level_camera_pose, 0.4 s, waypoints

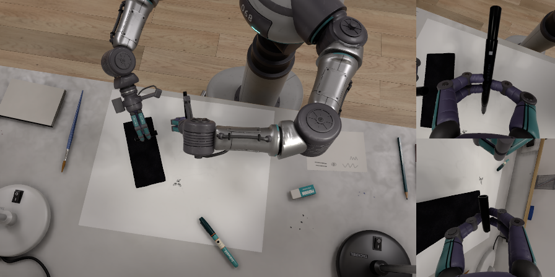R -142 789 272, 29 54 -79, 19 -84 -51, 6, tips 0 -9 95, 8 8 96, -8 8 96. L -47 798 310, -19 84 51, 98 11 18, 5, tips 0 10 84, 8 -7 84, -8 -7 84. Camera 1624, 0 95 32, 100 0 0
R464697318529554421519416449006t500500500i500500500m500500500 L488700327481584551598511518005t500500500i500500500m500500500

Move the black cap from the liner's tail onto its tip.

R466697319529555422520416449000t500516491i500485492m500486493 L488699328481584551571548448000t500490494i500509495m500508495
